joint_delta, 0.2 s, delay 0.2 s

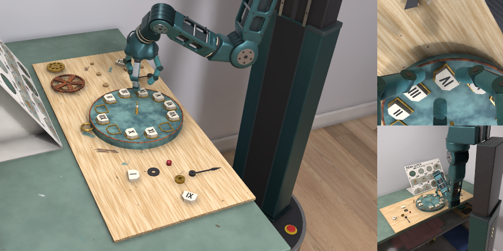R joints 30 4 117 -33 -96 -134, 345 -221 71, 0 0 -100, -5 100 0, 43, tips 0 -30 152, 26 15 152, -26 15 152. Torso joints 699. Base. Camera 1219 749 889, -61 -53 -60, -70 71 9

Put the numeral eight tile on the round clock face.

R662556436530534461501t500500500i500500500m500500500 B500500500
